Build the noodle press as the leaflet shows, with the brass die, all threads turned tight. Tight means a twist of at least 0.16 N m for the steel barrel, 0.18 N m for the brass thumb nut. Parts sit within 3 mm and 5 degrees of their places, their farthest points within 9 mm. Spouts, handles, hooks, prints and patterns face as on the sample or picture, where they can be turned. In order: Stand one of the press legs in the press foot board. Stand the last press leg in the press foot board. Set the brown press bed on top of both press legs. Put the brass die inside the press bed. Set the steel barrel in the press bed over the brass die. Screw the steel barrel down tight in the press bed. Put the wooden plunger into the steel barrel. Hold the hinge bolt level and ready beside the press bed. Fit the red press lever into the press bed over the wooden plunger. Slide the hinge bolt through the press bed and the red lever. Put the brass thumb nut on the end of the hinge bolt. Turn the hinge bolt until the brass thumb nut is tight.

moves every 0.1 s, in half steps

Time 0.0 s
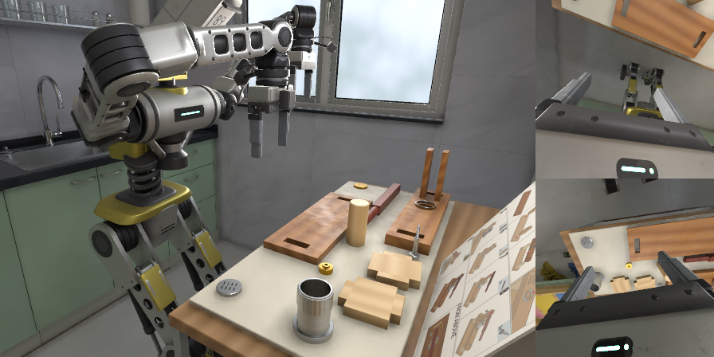C518 R505545422500600500545500589110e451502375 L526526505500600500455500411110e497481571

hold
R500496500 L500496500
R500484500e500484500 L500484500e500484500
R500468500e500466500 L500468500e500466500
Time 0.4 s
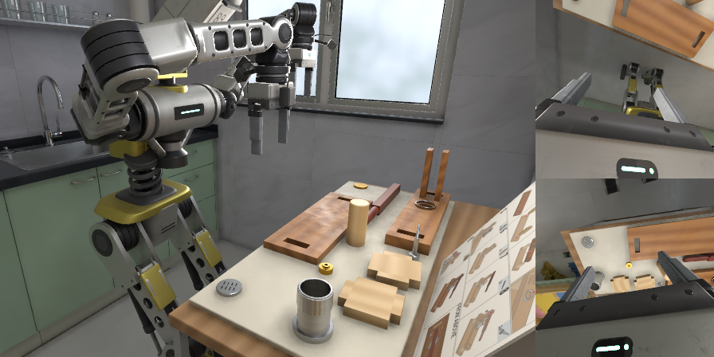C518 R505543422500600500545500589110e451501375 L526524505500600500455500411110e497480571

R500456500e500456500 L500456500e500456500
R500448500e500454502 L500448500e498454498
R500448500e500456502 L500450500e498456498
R500458500e500460500 L500458500e500460500
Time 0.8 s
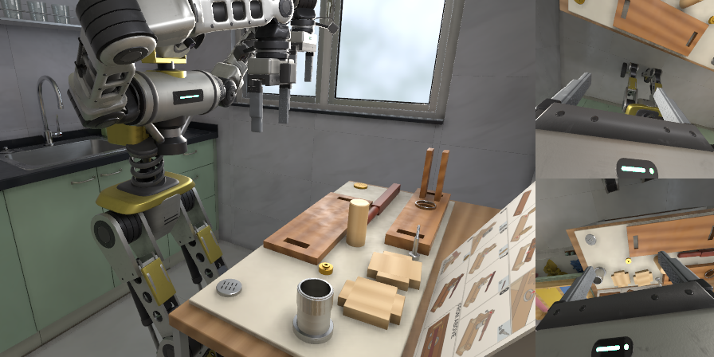C518 R505532422500600500545500589110e451491375 L526513505500600500455500411110e497470571

R500462500e500460500 L500460500e500460500
R500460500e500460500 L500460500e500460500
R500460500e500460500 L500462500e500460500
R500462500e500460500 L500462500e500460500
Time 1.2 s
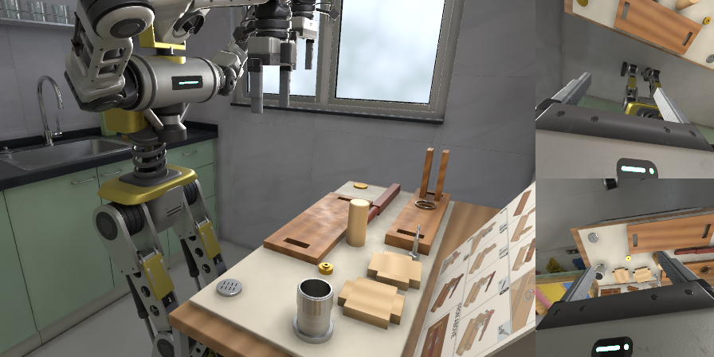C518 R505523422500600500545500589110e451482375 L526504505500600500455500411110e497461571

R500466500e500462498 L500466500e502462502
R500476500e500468498 L500476500e504466502
hold
hold
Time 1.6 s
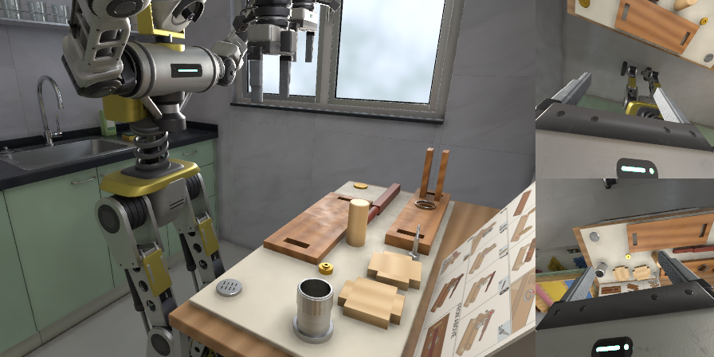C518 R505519422500600500545500589110e451476375 L526500505500600500455500411110e498455571

hold
hold
hold
L509512509500500496500
L523530518501500492500
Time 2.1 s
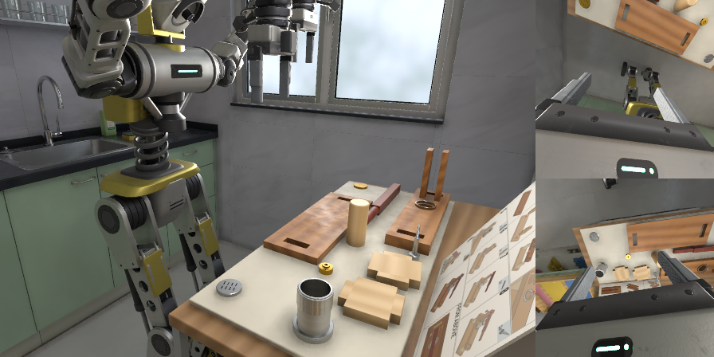C518 R505519422500600500545500589110e451476375 L527501506501600500455501411110e498455572

L544554533499500484500
L559576547500500478500
L566586553500500476500
L570590554502500474500
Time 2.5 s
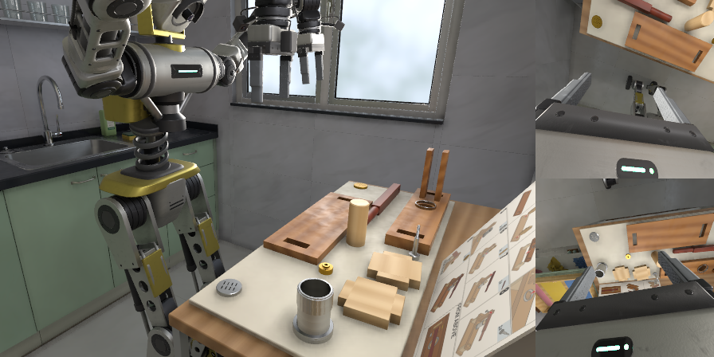C518 R505519422500600500545500589110e451476375 L538516515516599500456507411110e500466580

L570592554502500474500
L568590553500500474500
L568588553500500474500
L564582551502500474500
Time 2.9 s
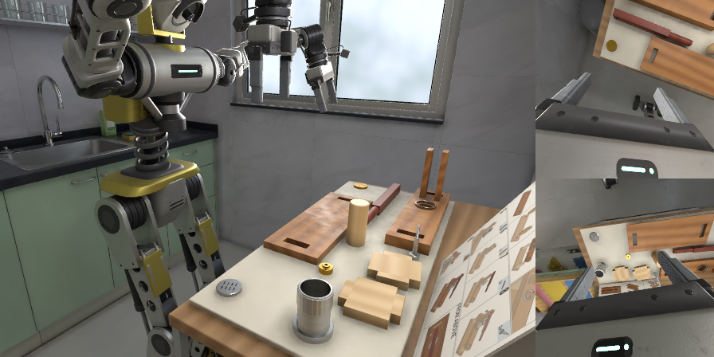C518 R505519422500600500545500589110e451476375 L553536526534594500458515411110e501484590

L547560538502500480500
L530538522501500488500
L515518511
hold
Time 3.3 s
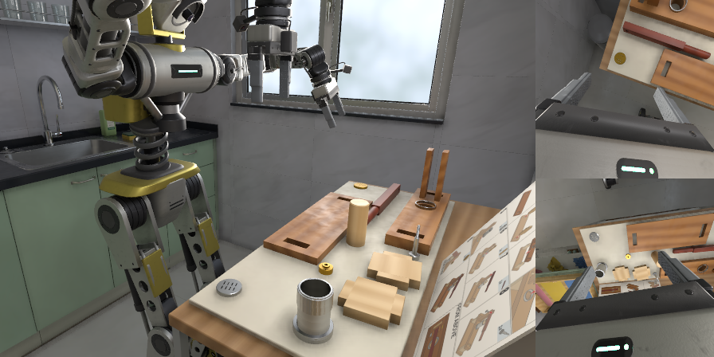C518 R505519422500600500545500589110e451476375 L561546532543590500459520411110e501499594

L500500502500500498500
hold
hold
hold
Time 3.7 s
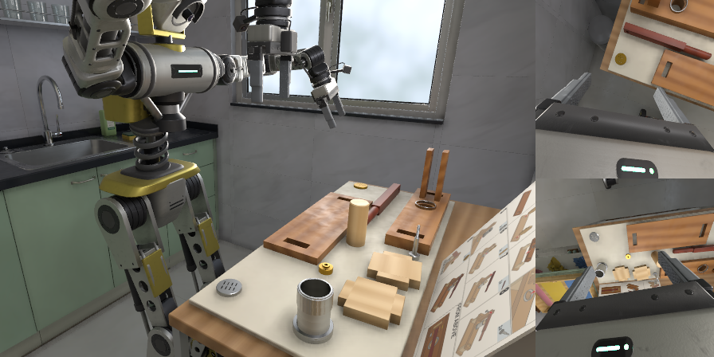C518 R505519422500600500545500589110e451476375 L561546532544590500460520411110e501501594

hold
L500500502
L500500506500498500500e498508502
L500500506e498508502
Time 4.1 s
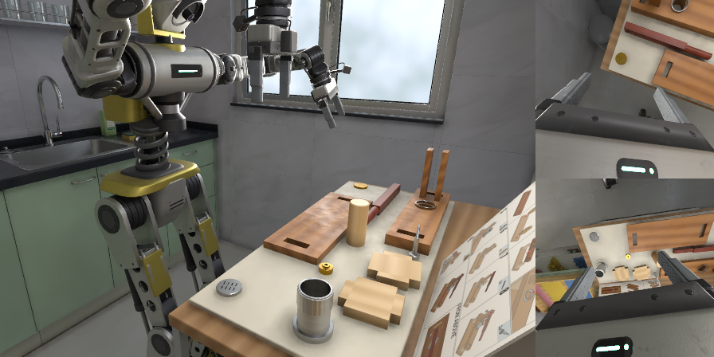C518 R505519422500600500545500589110e451476375 L561546533544590501460520410110e500502595

Le500514502
hold
Le504520498
Re500500502 L500500496e506522496
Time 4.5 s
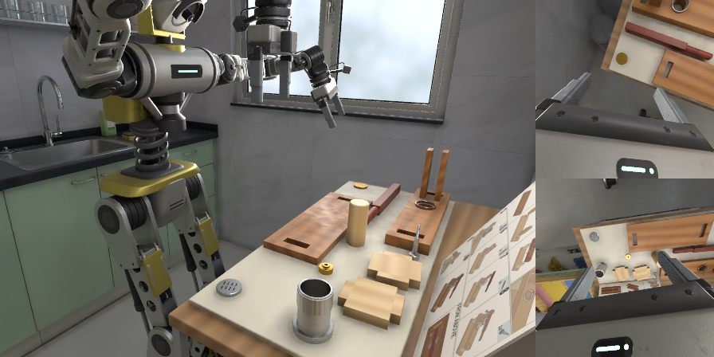C518 R505519422500600500545500589110e451476375 L561546533544590501460520410110e501506595

L500500494e506516496
L500500494500502500500e504508496
Le502504500
L500500500
hold
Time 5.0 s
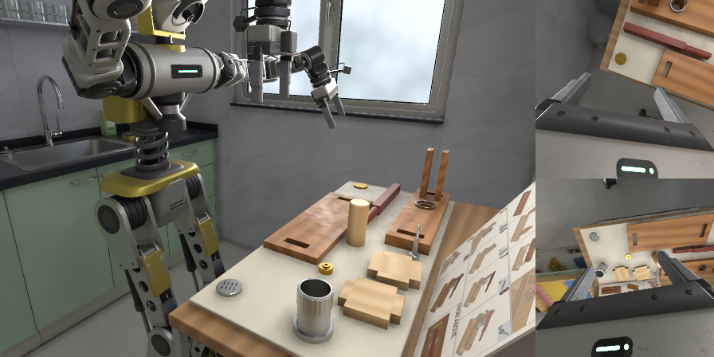C518 R505519422500600500545500589110e451476375 L561546532544590500460520411110e501508594

hold
R510506505500512496467 L506504494494492500467
R521516510501526492500 L513510487488480501500e517542487
R541532517503548486500 L524518474478464502500e530570474
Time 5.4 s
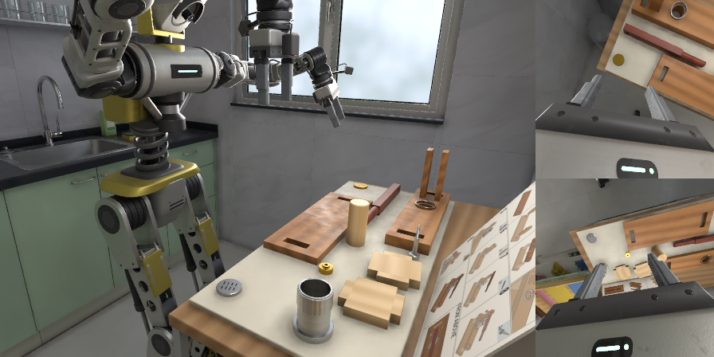C518 R508521424505600500557497582077e452476376 L563547530543590499469514406077e503512593

R558544525506566480500 L533526464468450502500e533578464
R566548529510576479500 L539530457462442503500e531576458
R568548529514580477500 L542532455458438505500e530570452
R568550527516580475500 L544532455457436507500
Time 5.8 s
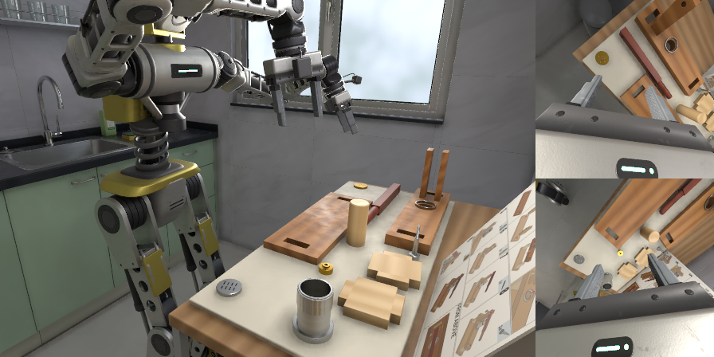C518 R522532430521598501591480537077e458477379 L571554521542590491513484402077e510528584

R568550527520580475500 L544532455459436509500
R570550529524580476500 L542532455459436509500
R570550529528578476500 L542532453459436511500
R568548529532576476500 L542532455459436513500e515548441
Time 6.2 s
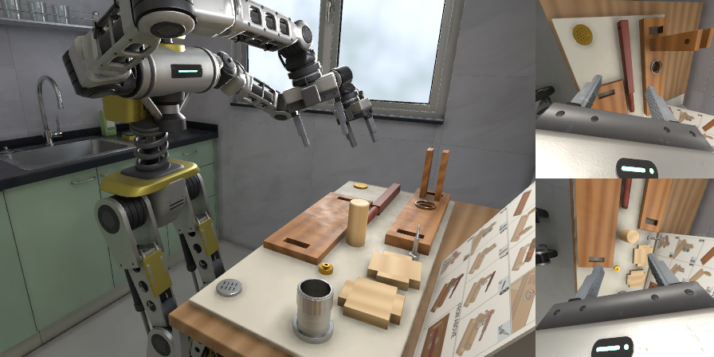C518 R537543436538592501590463476077e465481384 L581561511541590483558461429077e515540572

R568548529534576475500 L542532455459436515500e513546441
R570548529538574475500 L542532455461436515500e511540441
R568548529542572475500 L544530455461438517500e511534439
R568548529546570475500 L539528457463442517500e509528440
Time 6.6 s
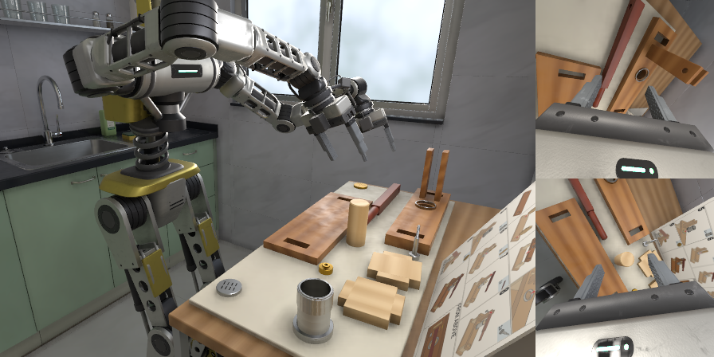C518 R552553442555584501555465424077e473489390 L590568501539589475587456477077e518548558

R568548529548568476500 L535528461467446517500
R566546529548564478500 L526520472475460514500
R562542527548556478500 L517510483483476507500
R547530520537542483500 L509504493494488504500
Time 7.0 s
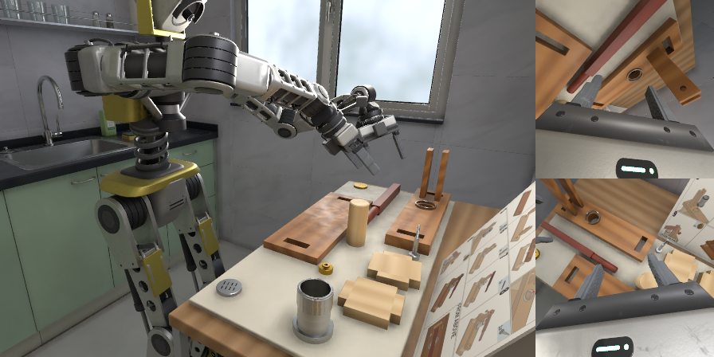C518 R566563449568573502511492401077e479503397 L595572495538588470593463508077e519552549

R527518510525526490500
R514508505513512493500
hold
R500500500500502500500
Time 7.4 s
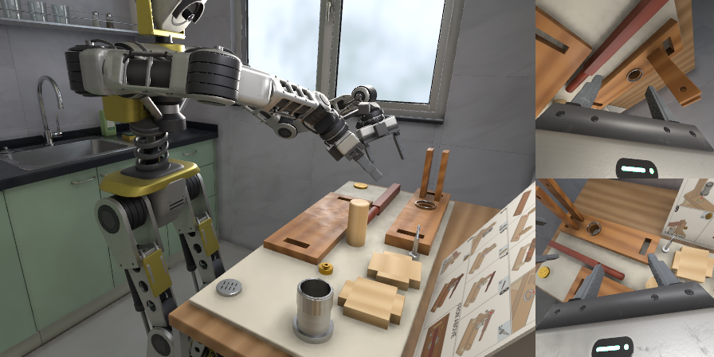C518 R568565450571571502503500400077e480508399 L595572495537588471593463508077e519552549

R500500498
hold
hold
R500500500
B500500497
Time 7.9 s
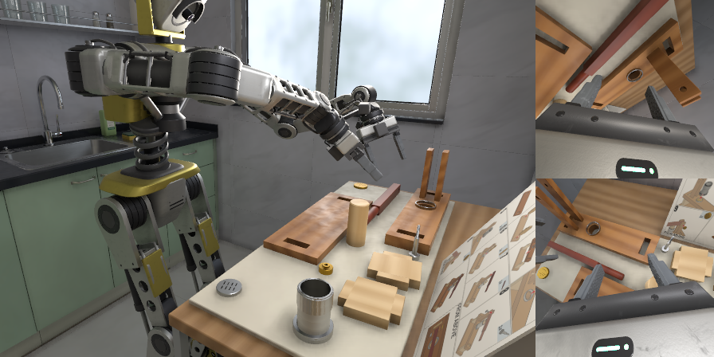C518 R568565449571571501502500400077e480508399 L595572495537588471593463508077e519552549

B500500486
B500500471
R500500496 L498500496 B500500457
R498500496 B500500446
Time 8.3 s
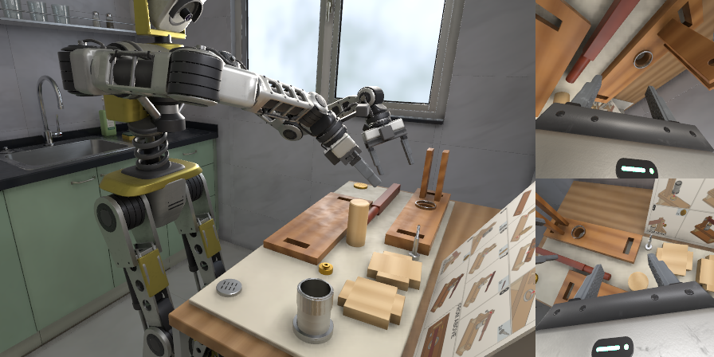C518 R564565435570571494492499400077e473508395 L595572478534588467593463499077e524552541

L500500496 B500500437
B500500431
R500500498 B500500428
B500500429
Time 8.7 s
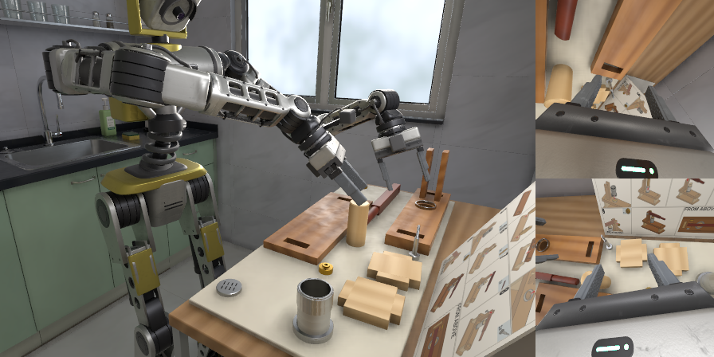C518 R550565407568571479471500404077e453508387 L589572443527588461591463479077e533552520

B500500433
L500500500498500500500 B500500441
L500500502 B500500452
R502500502 B500500464
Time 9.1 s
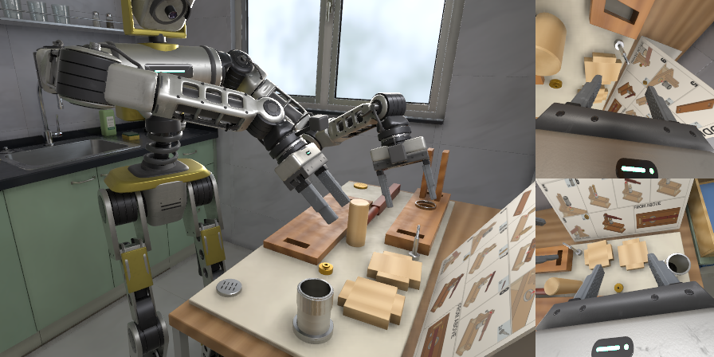C518 R535565388563571469456500410077e435508384 L580572416520588456586463465077e537552500

B500500479
R502500502 L502500502 B500500492
R502500504 L502500504
hold
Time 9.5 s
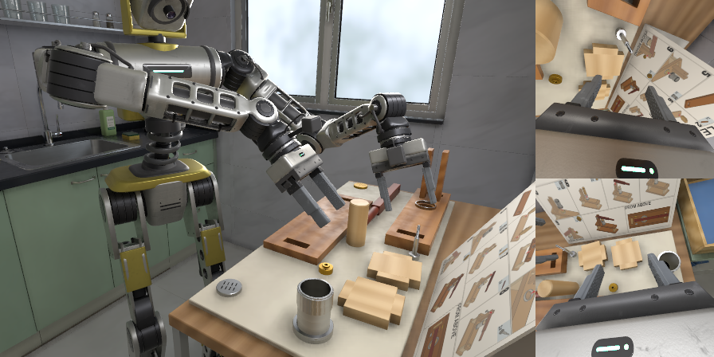C518 R533565386562571467453500411077e431508384 L578572413519588456585463463077e538552496

R500500500
hold
hold
R500516500 L498518502507500509500
R500536500 L498542506515500517500
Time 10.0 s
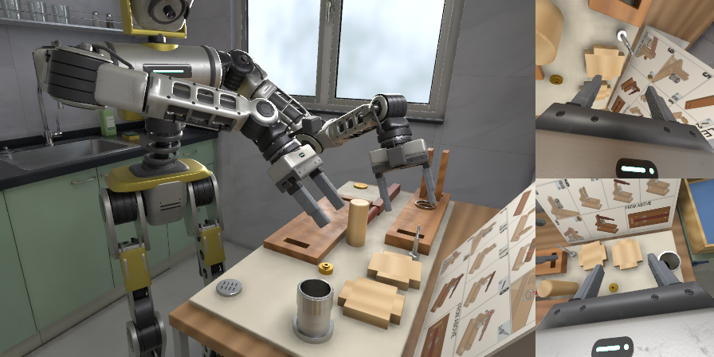C518 R533566386562571467453500412077e431509384 L578573413516589458586466462077e538551496

R502562502 L495572508526500528500
R502584502 L493594512533500537500
R504602502500498498500 L493588508528500530500
R504608500e508562523 L494568502519500519500
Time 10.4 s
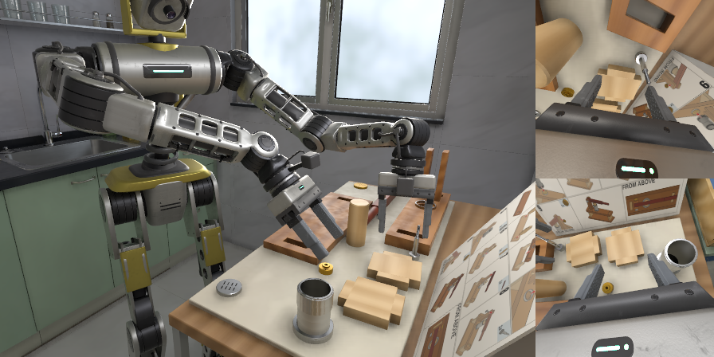C518 R533583386563571467454500411077e433520387 L577591415495597477590494458077e538548486

R506586498 L496538500
R512556495 L500514502
R510528497 L502502502
R504510498
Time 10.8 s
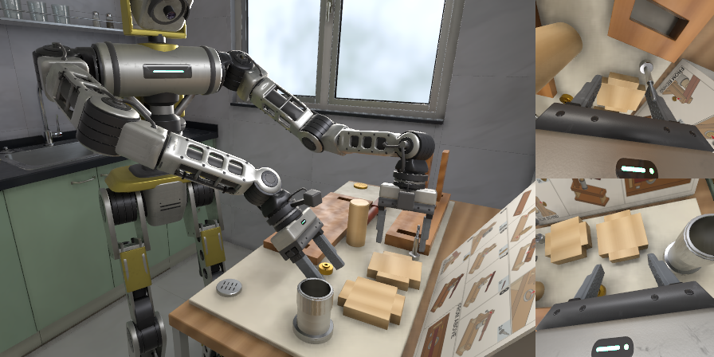C518 R535597385563570468454500411077e436528392 L576596415492598481591499457077e537547483

hold
hold
R506504498 L498506498
R510510495502500500500 L496516498502498502500
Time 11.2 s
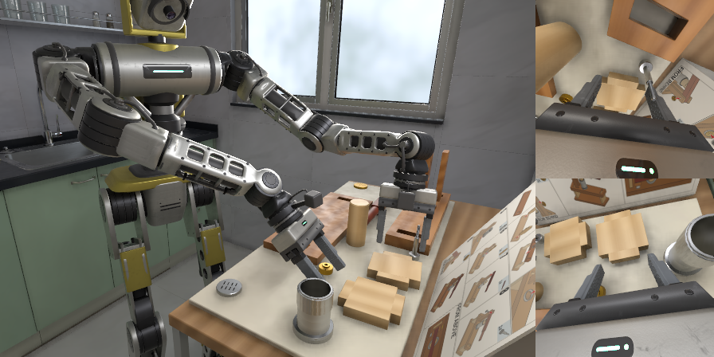C518 R536598385563570467454500411077e436529393 L576596415492598480591499458077e537547483

R517518491502500502500 L496526496
R521522490 L496528494
R521520492 L496528494
R515516493 L496524496
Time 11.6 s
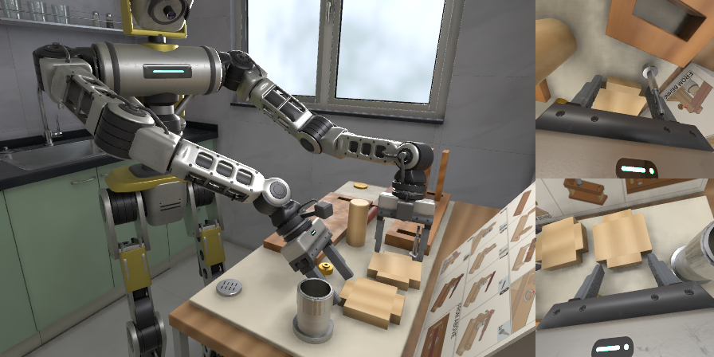C518 R540602383562571468454500411077e440532398 L575602413491598481591501458077e536548481

R508510495 L498514498
L500506500
R502502500
hold
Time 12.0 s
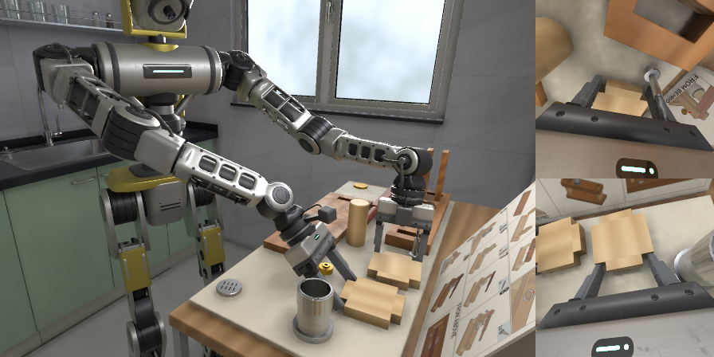C518 R541603382563571468454500411077e442533400 L575604413491598481591500458077e536548480

hold
R500500500500500500460 L500500500500500500460
R500500500500500500460 L500500500500500500460
R500500500500500500460 L500500500500500500460
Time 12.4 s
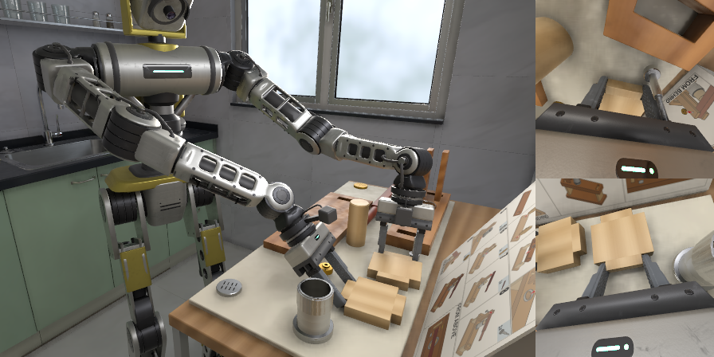C518 R541603382562571468454500411059e442533400 L575604413491598481591500458059e536548480

R500500500500500500490 L500500500500500500490
R500500500500500500490 L500500500500500500490
R500500500500500500490 L500500500500500500490
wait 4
R498488500 L500488500
R498476500502502498500 L498474500e500500502
R494458504512506495500 L492448505e503502510
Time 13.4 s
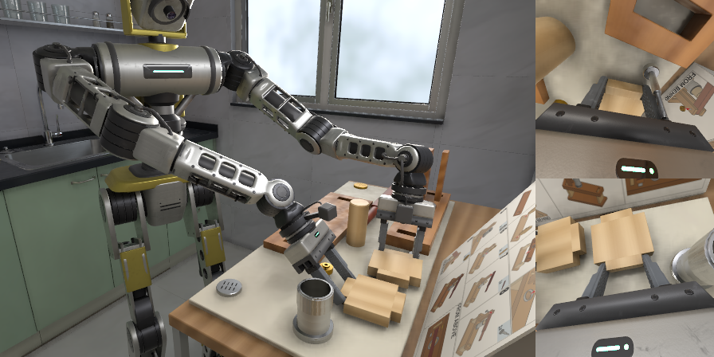C518 R541601382562571468454501411059e441531399 L575602413491598482591500458059e536548480

R487448511525512492500 L481426509
R475450518543522489500 L471406518
R466456527559532489500 L460398523
R461458531569536491500e449492456 L456394527e531476542
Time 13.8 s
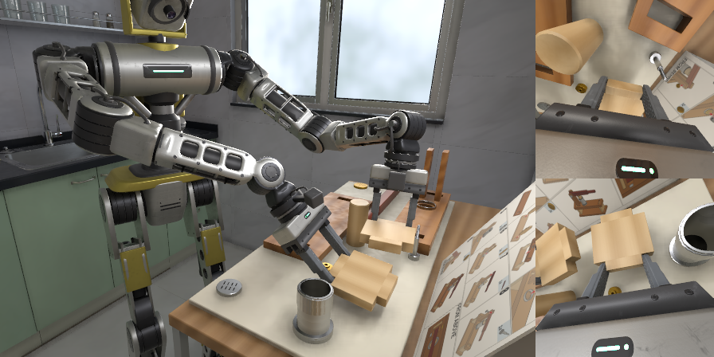C518 R536591386563575480441530425059e433527389 L569583417492598481591500458059e538548487

R459458531571538493500e449494462 L454394527e544452548
R459458531570540497500e450500468 L452394526e547438546
R459460533572540502500e454506474 L450394526e543428539
R459460531572540506500 L452394528e537422535
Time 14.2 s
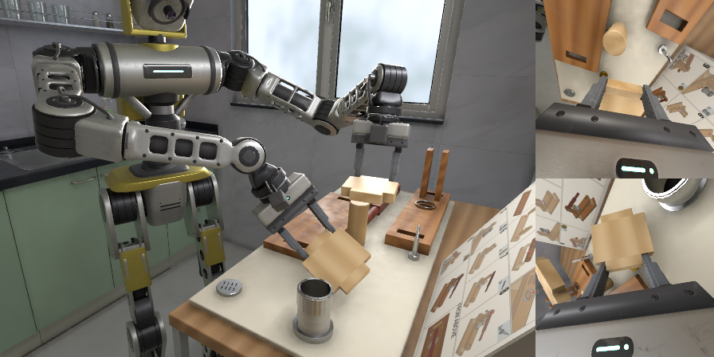C518 R527582393563578503426560470059e422527382 L559560422492598481591499458059e547536497

R458458531569540509500 L454394529e532418529
R457458533569540515500 L454396527500498502500e525420520
R457458533567540519500 L458402525500492502500e519420519
R459458531566540523500 L464416521500482502500e513428517
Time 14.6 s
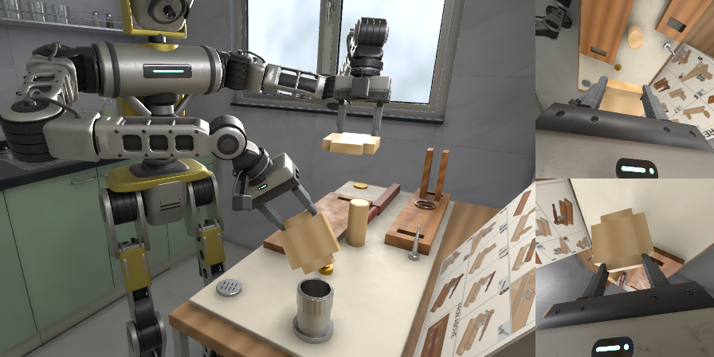C518 R518572400559577525419553526059e414528378 L549538428492598481592500460059e553519502

R458458531566538527500 L471430518500470504500e507442511
R460460529562536531500 L479448512500456504500e505448516
R464462527556532530500e490498495 L489464509500444504500e502448522
R472472520540524523500e492502497 L495480508498434504500e500462522
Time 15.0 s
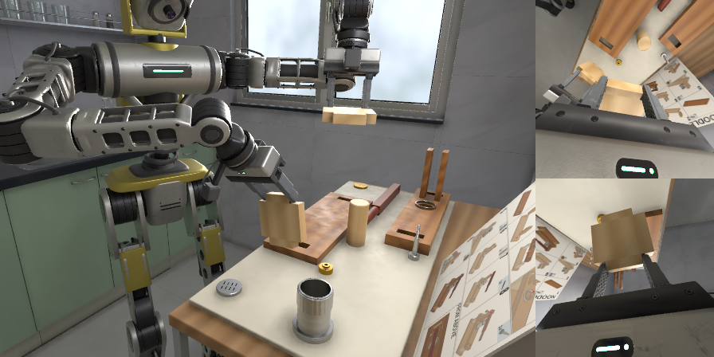C518 R509563406552572545425514564059e409528376 L544526432496598480600502491059e554507506

R481482513525516516500e490498495 L500492504496426506500e503482518
R492492505512508507500 L504498502493420508500
L506498502493420508500
L504498504491420507500
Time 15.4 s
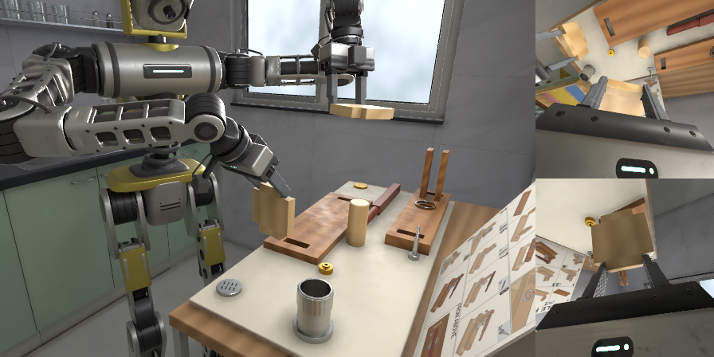C518 R507561408550571550429501571059e407528376 L545525432505597476588507547059e554504509

L504498504489420507500
L504498502487420509500
R500498500 L504498502485420509500
L502500504483420509500
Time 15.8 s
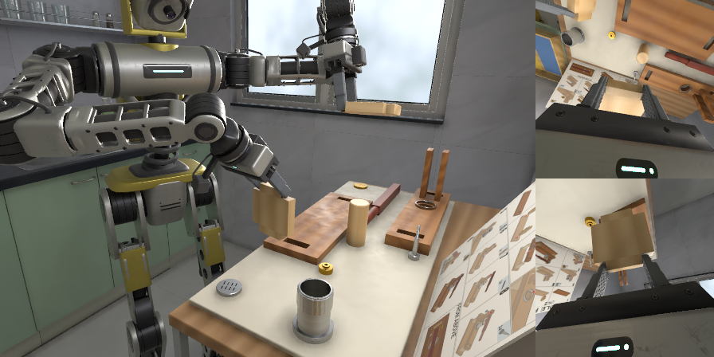C518 R507561408550571550429501570059e407528376 L546525433513596473552517584059e554505511

L504498504483422511500
L504498502481422513500
L504498502479422510500
L504498504477426510500
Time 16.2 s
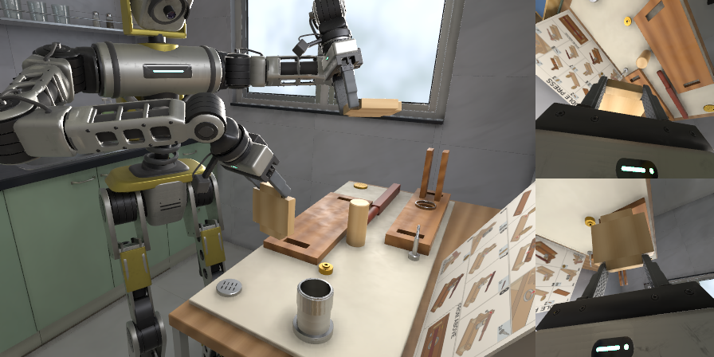C518 R507561408550571550429501570059e407528376 L547525434523593470488533594059e554505512

L504498504477434510500e499498512
L502500502483450509500
L500500502490468505500
L500500500496484502500
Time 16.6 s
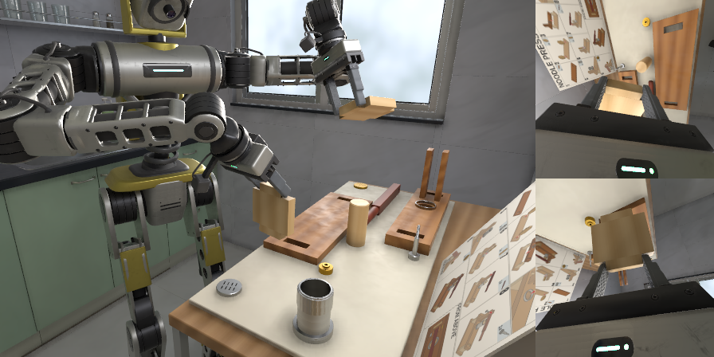C518 R507561408550571550429501570059e407527376 L547525434529590468452542577059e554505514

hold
L500498500500500500500
hold
B500500501
B500500511
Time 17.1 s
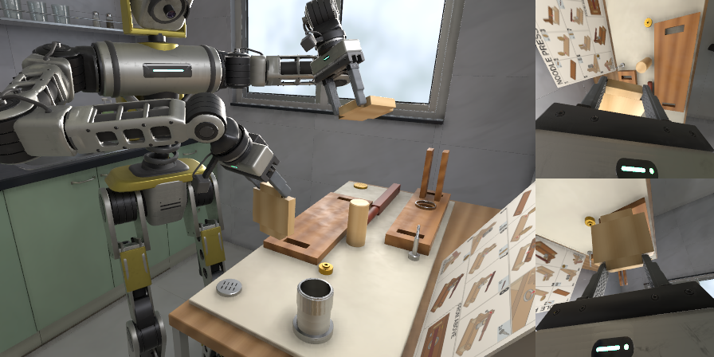C518 R507561408550571550429501570059e407527376 L547525434529590468450543575059e554505514

B500500528
R502500502 L502500504 B500500545
B500500554
B500500553
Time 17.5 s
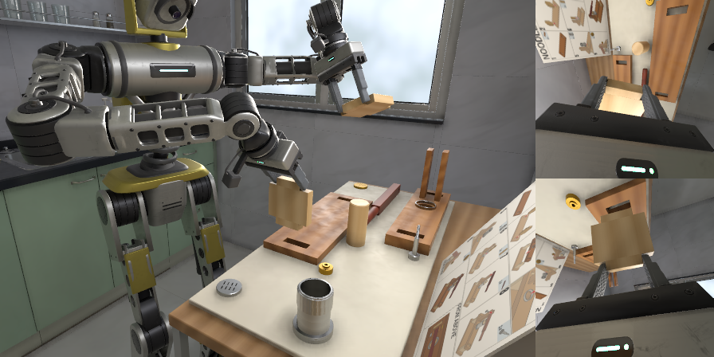C518 R517561420543571556420501560059e421527374 L553525452533590473440543567059e550505529

B500500543
B500500526
L498498498
R498498498 L498498496
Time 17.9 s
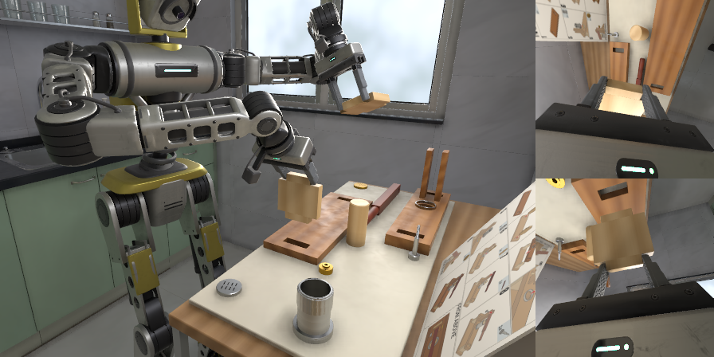C518 R521561426539571559416501554059e431527374 L555525460535590475436543563059e545505540

hold
hold
hold
R500510500 L500498498491500507500
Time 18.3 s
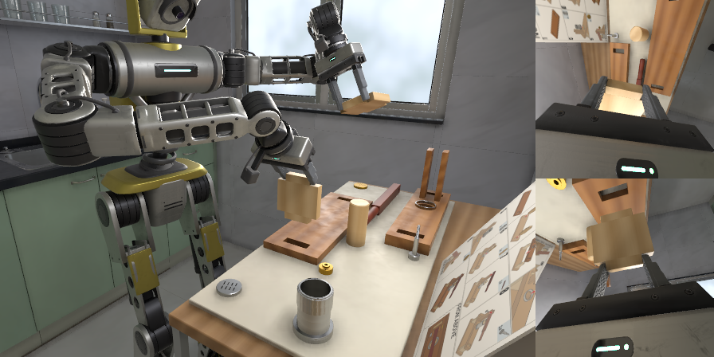C518 R521561426539571559416501554059e430527374 L555525460534590474436543563059e546505539

R500526500 L499498492479502516500
R500546502500498502500 L499500488463504533500
R500558502 L499498484450504546500
R500550502 L499494482444506556500
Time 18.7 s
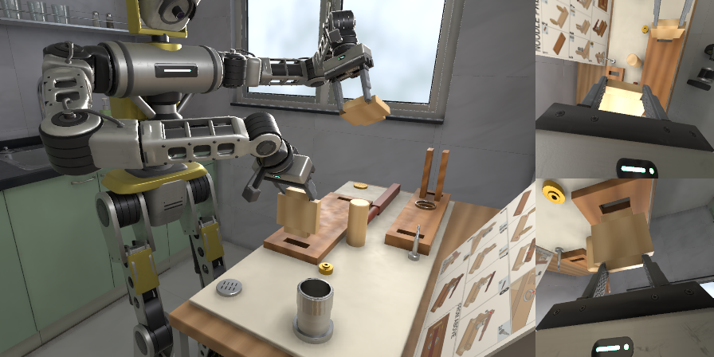C518 R521572426538571559416500554059e430532376 L555525457508584447425540553059e542508549

R500532500 L499488482443508562500
R500514498 L501486484447508566500
R498506500502500500500 L503486486451510566500
R498500500 L504494496457512561500
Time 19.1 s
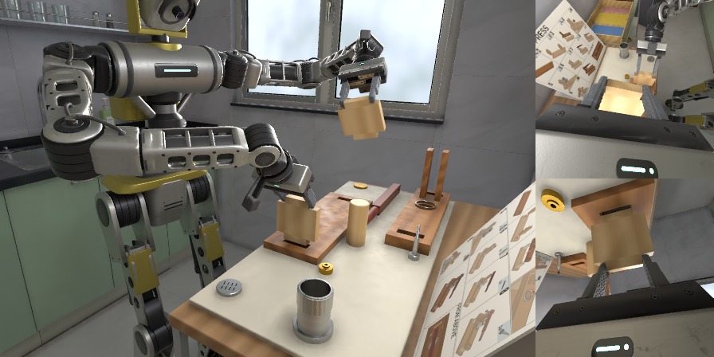C518 R521575426538571560416500554059e430534376 L555522454468552421414519547059e537511557

L505506508464514553500
R500498500 L508522523473512544500
L509538537479510533500
L510560553486508521500
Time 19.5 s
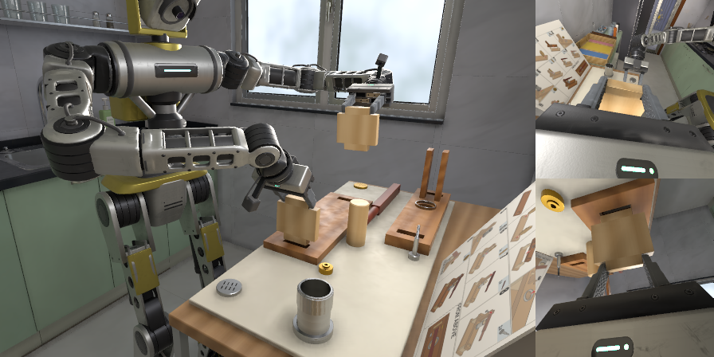C518 R521575426538571560416500554059e430534376 L557529460450524417415502552059e536515558

L513576565493506512500
L514586573
L514592577
L514594577500500500500
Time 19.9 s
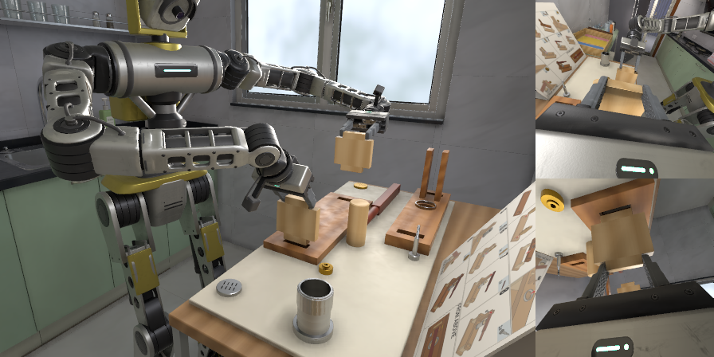C518 R521575426538571560416500554059e430534376 L561549476448521417416500554059e533516562

L514594577
L514594575
L515590571
L510574549
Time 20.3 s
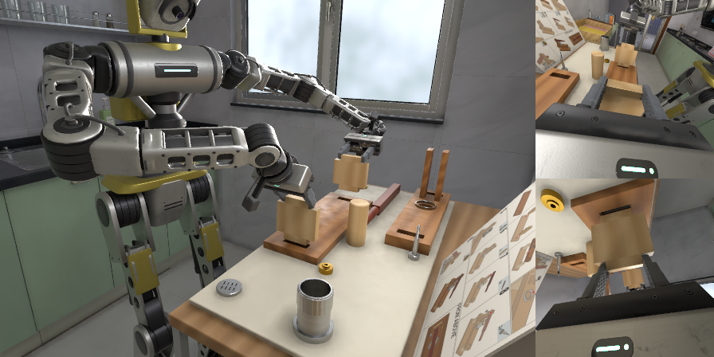C518 R521575426538571560416500554059e430534376 L564568492448521417416500554059e533522561

L504554524
L499528508
hold
L500500500
hold
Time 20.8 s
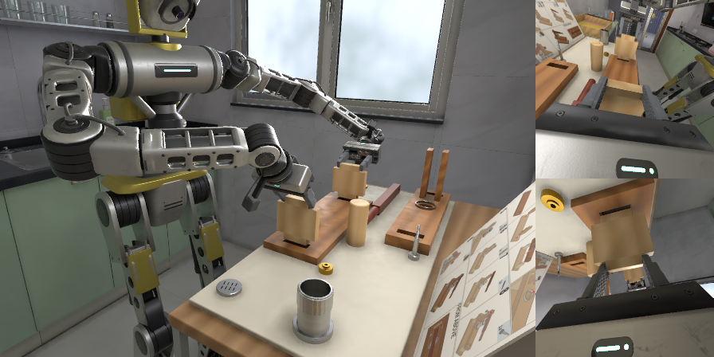C518 R521575426538571560416500554059e430534376 L564574494447521418416500554059e534526558

L500500498
R500502500 L500502496
R500504498500500498500 L500504496502500502500
R500506498 L500506498
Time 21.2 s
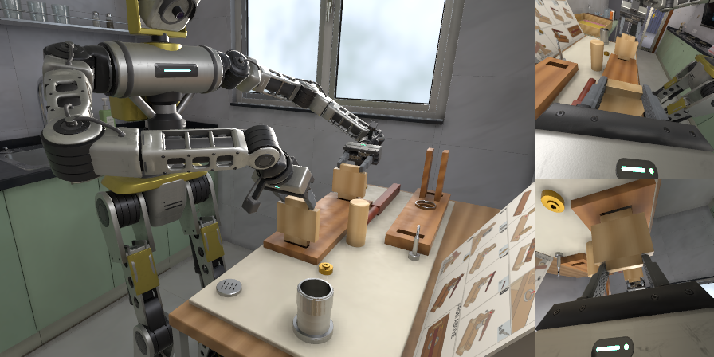C518 R521575426538570560416500554059e430534377 L564575493447521418416499554059e534526558

R500506500 L500506498
R500512500 L500512498
R500518500 L500518500
R500522500 L500524500e505508488
